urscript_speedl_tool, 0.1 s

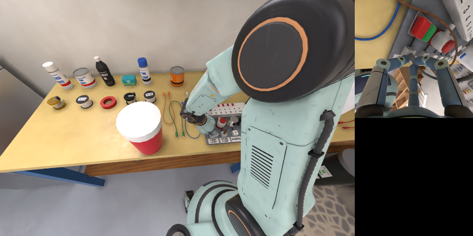R 195 575 312, 56 83 5, 82 -56 8, 12, tips 0 -19 147, 10 6 144, -10 5 144. Base. Head -5 55. Camera 639, 0 82 58, 100 0 0

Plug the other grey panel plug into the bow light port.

speedl(in_tool([-0.001, 0.003, -0.004, 0.00, 0.00, 0.00]), a=5)
rq_move(187)
set_thumb([0.000, 0.000, 0.000])
set_index([0.000, 0.000, 0.000])
set_middle([0.000, 0.000, 0.000])
set_base([0.000, 0.000, 0.00])
set_head([0.00, 0.00])
